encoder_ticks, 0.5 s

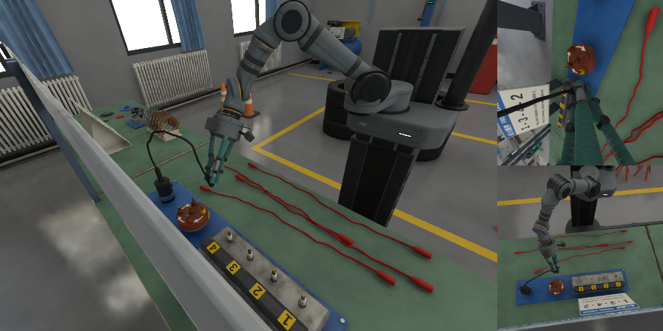R joints 8 42 45 101 59 42 -88, 640 -282 176, 61 13 -78, -40 -80 -45, 20. Torso joints 806. Base. Camera 938 231 619, -55 -61 -57, -71 70 -7
2144,2530,2560,3201,2724,2528,1045,20,806,0,0,2048

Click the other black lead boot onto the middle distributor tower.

2079,2554,2706,3039,2893,2490,866,0,806,0,0,2048
